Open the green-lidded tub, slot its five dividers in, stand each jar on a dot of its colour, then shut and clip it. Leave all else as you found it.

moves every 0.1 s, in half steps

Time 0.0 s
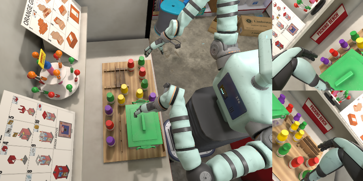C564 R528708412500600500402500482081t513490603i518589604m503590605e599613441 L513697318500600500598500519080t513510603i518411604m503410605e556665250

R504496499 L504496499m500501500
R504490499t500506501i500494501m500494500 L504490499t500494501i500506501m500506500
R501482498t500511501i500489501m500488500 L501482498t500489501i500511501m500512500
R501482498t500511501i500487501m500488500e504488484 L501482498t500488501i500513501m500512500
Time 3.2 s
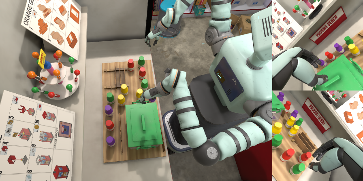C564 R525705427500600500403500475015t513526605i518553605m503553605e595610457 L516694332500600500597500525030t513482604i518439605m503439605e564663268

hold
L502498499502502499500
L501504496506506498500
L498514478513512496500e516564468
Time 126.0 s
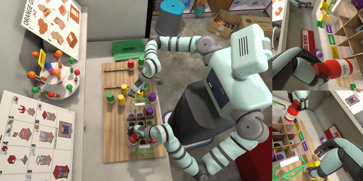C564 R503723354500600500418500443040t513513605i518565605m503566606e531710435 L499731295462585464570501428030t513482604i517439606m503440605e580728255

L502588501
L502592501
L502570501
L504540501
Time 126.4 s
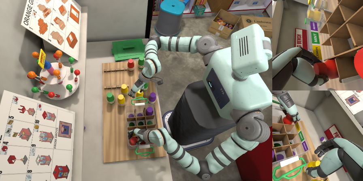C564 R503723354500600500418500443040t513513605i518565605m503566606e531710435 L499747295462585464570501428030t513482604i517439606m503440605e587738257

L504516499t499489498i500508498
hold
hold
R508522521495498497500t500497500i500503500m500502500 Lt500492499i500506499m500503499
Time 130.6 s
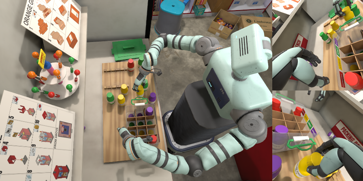C564 R508736370509599488423500436031t513517604i518560605m503560606e548724453 L489724295500600500563500422040t512487605i518435606m504434605e566710260

R502396499t501510498e458430499
R503398495t501511498i500494499m501495499e459430495
R509412473500494500500
R518432447500488500500m500495498
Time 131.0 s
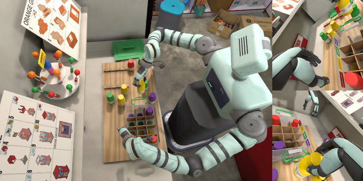C564 R509718368510599489424500434030t513517604i518560605m504560606e539709451 L489724295500600500563500422040t512487605i518435606m504434605e566710260

R526462424500484500500
R528486409500480500500e461502420
R530494402498478499500e465512412
R530496402498480501500e470510411
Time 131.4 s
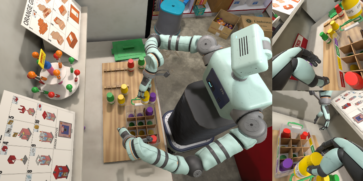C564 R515713346512599491436501423030t513517604i518560605m503560605e530706435 L489724295500600500563500422040t512487605i518435606m504434605e566710260

R531498404498480501500e476508409
R531496404498478501500e484506409
R531498404498478501500e490506407
R531500404498480501500e497506409
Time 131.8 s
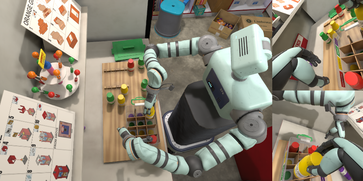C564 R521713325513599493450501414030t513517604i518560605m503560605e525706415 L489724295500600500563500422040t512487605i518435606m504434605e566710260

R528510409498480501500e504512413
R525516420498482501500e510518424 L502496501
R516512454498490501500
R507504488
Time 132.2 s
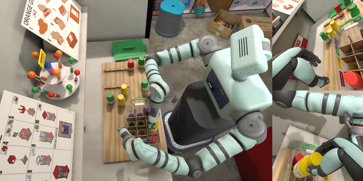C564 R525716311514599495459501409030t513517604i518560605m503560605e526708400 L489724295500600500563500422040t512487605i518435606m504434605e566710260

R502498501
hold
hold
hold
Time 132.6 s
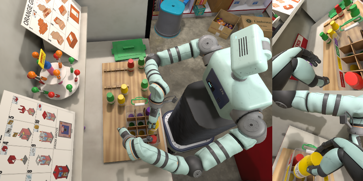C564 R526716311514599494459500409030t513517604i518560605m503560605e527708399 L489724295500600500563500422040t512487605i518435606m504434605e566710260

R501496502
R501496504
hold
hold
hold
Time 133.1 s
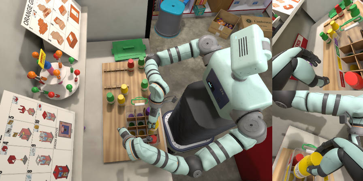C564 R525716311514599494459500409030t513517604i518560605m503560605e527708400 L489724295500600500563500422040t512487605i518435606m504434605e566710260

R503540503501500502500
R503582503499500504500
R501584502
R501574502
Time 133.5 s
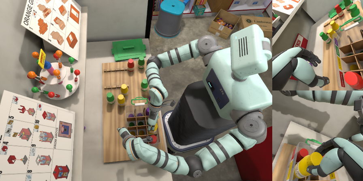C564 R525730311512599493459499409030t513517604i518560605m503560605e530718402 L489724295500600500563500422040t512487605i518435606m504434605e566710260

R503580503e531558508
R503586503e536560509
R502564501
R502534501
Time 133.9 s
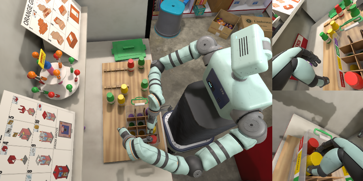C564 R525748311512599493459499409030t513517604i518560605m503560605e537730404 L489724295500600500563500422040t512487605i518435606m504434605e566710260

R502512501
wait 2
R502498501t500505499i500497499m500498499
Rt499500500i500499500m500499500
Rt500499500i500501500m500501500
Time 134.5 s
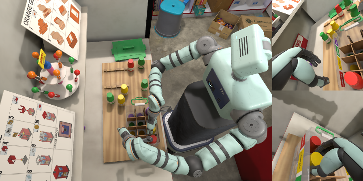C564 R526750311512599493459499409031t513516604i518560605m503560605e537731405 L489724295500600500563500422040t512487605i518435606m504434605e566710260

R501490502t500499500i500502500m500502500
R500454506t500498500i500503500m500503500
R499418517t500497500i500503500m500503500
R497430549500502500500t500494500i500506500m500507500
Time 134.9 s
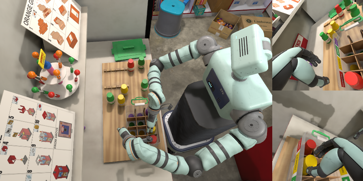C564 R525740313512599493459499409037t513514604i518563605m503563605e534725405 L489724295500600500563500422040t512487605i518435606m504434605e566710260

R494460583502504499500i500506500e490486567
R489482601502506499500t500497500e504500586
R489494607499506498500e512504594
R489498607499506498500e520502598
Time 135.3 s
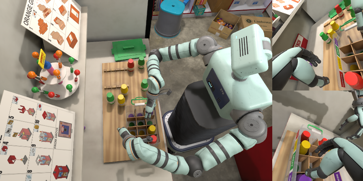C564 R523735333512599493455499411047t513510605i518569605m503569605e534724423 L489724295500600500563500422040t512487605i518435606m504434605e566710260

R490500605501506498500e527498594
R490498605502504499500e535494594
R490498605502506499500e541492592
R488500605502506499500e546488589
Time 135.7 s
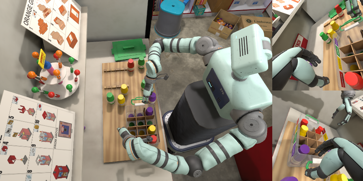C564 R520735356512599492451499413047t513510605i518569605m503569605e542723445 L489724295500600500563500422040t512487605i518435606m504434605e566710260

R488500605501506498500e551486585
R488498605501506498500e556484580
R490502603502506499500e561486570
R492526588502504499500e563504553
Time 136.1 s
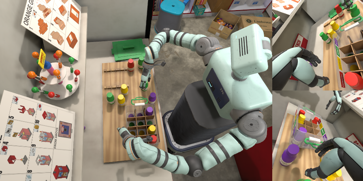C564 R518735376512599492448499415047t513510605i518569605m503569605e555720463 L489724295500600500563500422040t512487605i518435606m504434605e566710260

R493546571502504499500e560520535
R496534538
R501510512
hold
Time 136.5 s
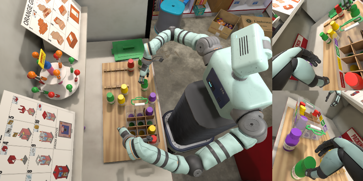C564 R516742389513599492446500416047t513510605i518569605m503569605e563723468 L489724295500600500563500422040t512487605i518435606m504434605e566710260

hold
hold
hold
hold
R503496497
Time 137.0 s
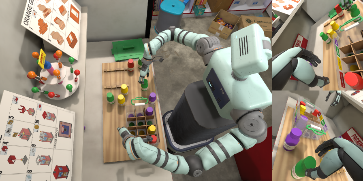C564 R516742389513599492446500416047t513510605i518569605m503569605e563723468 L489724295500600500563500422040t512487605i518435606m504434605e566710260

hold
hold
hold
R504520499t500506500i500495500m500495500
R504542499
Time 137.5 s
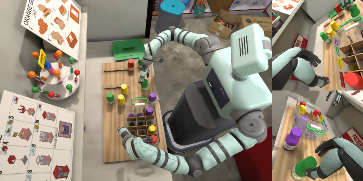C564 R516743388512599492446500416047t513510605i518569605m503569605e564724468 L489724295500600500563500422040t512487605i518435606m504434605e566710260

R504536499t500506500i500495500m500495500
R504520499t500504500i500495500m500495500
R504508499500498500500t500504500i500495500m500495500
Rt500504500i500495500m500495500
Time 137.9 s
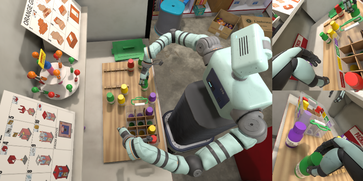C564 R517750388513599492446500416033t513516605i518562605m503562605e566728467 L489724295500600500563500422040t512487605i518435606m504434605e566710260

Rt500499500i500498500m501500500
Rt500504499m500499499
Rt500509498i499496499m500498499
Rt501512498i499494499m500496499
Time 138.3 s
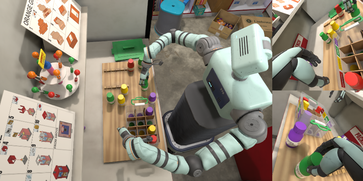C564 R517751388513599492446500416031t513517604i518560605m503561605e566728467 L489724295500600500563500422040t512487605i518435606m504434605e566710260

hold
R502492499t500507499i500495499
R502464499
R501432498e473466506
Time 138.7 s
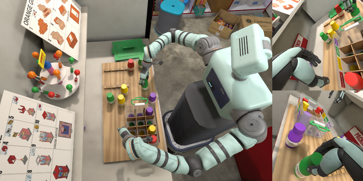C564 R517749388513599492446500416030t513518604i518560605m503561605e565725468 L489724295500600500563500422040t512487605i518435606m504434605e566710260

R502410491e461452503
R504398484t501509498m500496499e452438501
R508400469500498500500t501510498m500495499
R509408450t501511498
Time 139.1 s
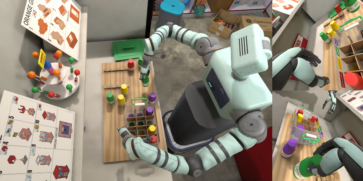C564 R517727385513599493447500415028t513519604i518557605m503561606e555712467 L489724295500600500563500422040t512487605i518435606m504434605e566710260

R509424431498496501500t500509498i500497499m500494498
R511442416498494501500t500509498i500496499m501492498e427472433
R512460405500492500500t499509498e429488418
R515476398500492500500e435494410
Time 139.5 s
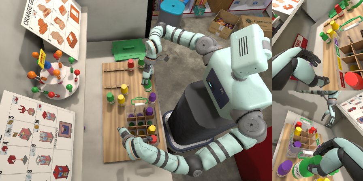C564 R519714367513599493450501413026t514520604i518556604m503561606e539704454 L489724295500600500563500422040t512487605i518435606m504434605e566710260

R515488394498492501500e444500406
R516496396498494501500e454506403
R514498396498494501500
R514502396498492501500
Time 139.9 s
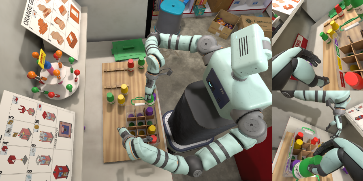C564 R522713344514599494455501411025t513520604i518555604m504561606e528703433 L489724295500600500563500422040t512487605i518435606m504434605e566710260

R515510398498492501500
R515514406498494501500e491522409
R511510443e499520444
hold
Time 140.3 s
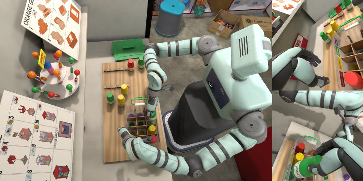C564 R524716325514599495459501409025t513520604i518555604m504561606e525705415 L489724295500600500563500422040t512487605i518435606m504434605e566710260

R502498501i500499500
hold
R501496502498500501500
hold
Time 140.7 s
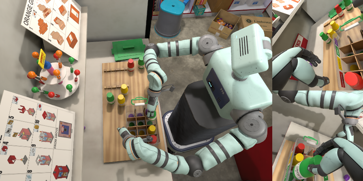C564 R524716325514599494459500409026t513520604i518556605m504561606e525705415 L489724295500600500563500422040t512487605i518435606m504434605e566710260

R502520499
R502562501501500502500
R502584501
R502578501
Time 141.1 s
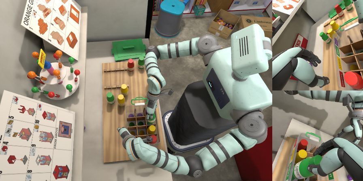C564 R524728325513599494459500409026t513520604i518556605m504561606e528714417 L489724295500600500563500422040t512487605i518435606m504434605e566710260

R502576501e526562505
R502584501e533566505
R502574501m500491497
R502548501
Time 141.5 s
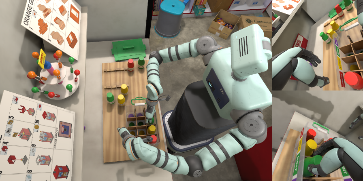C564 R524746325513599494459500409026t514520604i518556605m504561606e535726418 L489724295500600500563500422040t512487605i518435606m504434605e566710260

R501524502501500502500
hold
hold
R500498500
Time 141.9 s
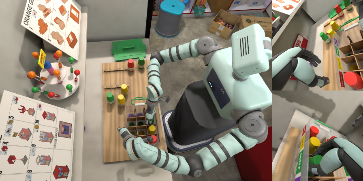C564 R524748325512599494459500409025t515520604i518555605m503560605e536728418 L489724295500600500563500422040t512487605i518435606m504434605e566710261

hold
hold
Rt496510498m500494498
R502496501
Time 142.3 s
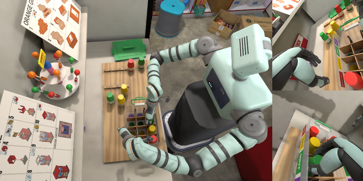C564 R524748325513599494459500409025t515520604i518555605m503560605e536728418 L489724295500600500563500422040t512487605i518435606m504434605e566710260

hold
R500498500
hold
Rt497509498
R501500502t499504499m500497499
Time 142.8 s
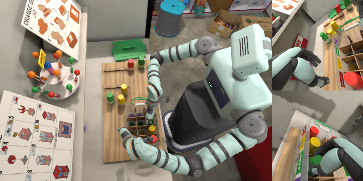C564 R524748325513599494459500409026t514520604i518555604m503560605e535728418 L489724295500600500563500422040t512487605i518435606m504434605e566710260

R499504502t500499500i500501500m500500501
R499506502m500501500
Rt499499500i500502500m500502500
R501474504t499498500i500503500m500502500
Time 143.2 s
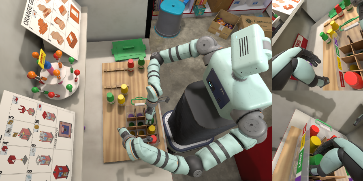C564 R524749325513599495459500409030t515517604i518557605m503562605e536728419 L489724295500600500563500422040t512487605i518435606m504434605e566710260

R503432510t499497500i500504500m500503500
R505428534501496504500t499492500i500510501m500508500
R510452566504492505500t499493500i500509501m500506500
R512476586504490507500i500507500
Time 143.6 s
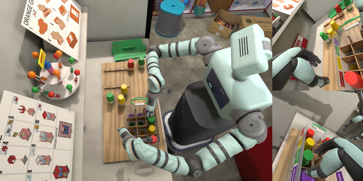C564 R525737335510599496462500407045t513510604i518566605m503569605e532720425 L489724295500600500563500422040t512487605i518435606m504434605e566710260

R513490596503490510500e524496585
R513496598504490507500e533500586
R515498596504488507500
R513516584504490507500i499501500
